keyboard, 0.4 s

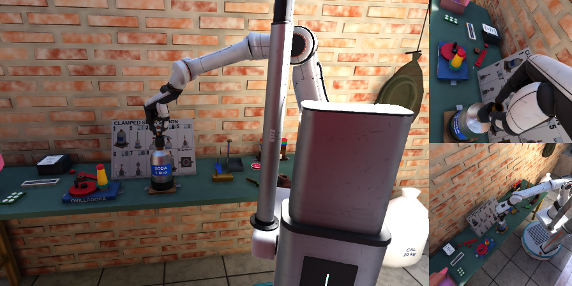R -239 310 1016, 0 100 3, -88 -2 47, 8, tips 21 45 177, 22 84 178, 10 64 89, -14 61 79, -31 59 72. Base. Camera 586, 0 33 94, 100 -1 0

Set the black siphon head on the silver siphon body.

> a1 w1 e21 x8 thumb 1 4 -2 index 1 -4 -2
